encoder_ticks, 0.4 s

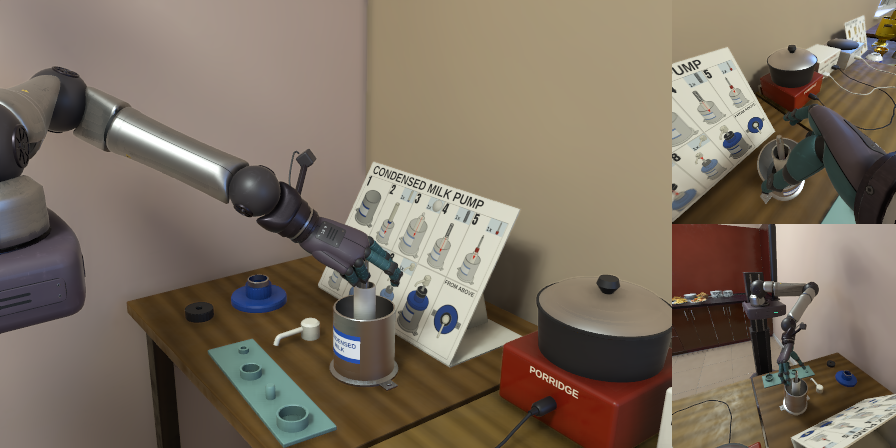R joints -60 90 -68 110 143 29 -5, 612 4 190, 56 26 -79, 42 -91 0, 96, tips 15 -12 123, 23 106 124, 6 106 125, -10 40 66, -21 39 59. Torso joints 855. Base. Camera -54 -857 644, 55 77 -33, 81 -58 0
1364,3077,1276,3302,3673,2378,1988,96,15,-12,123,23,106,124,6,106,125,-10,40,66,-21,39,59,855,0,0,2048

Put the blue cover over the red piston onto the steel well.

1317,3010,1249,3383,3614,2401,1970,94,15,-2,124,23,98,125,6,100,125,-10,40,66,-21,39,59,855,0,0,2048
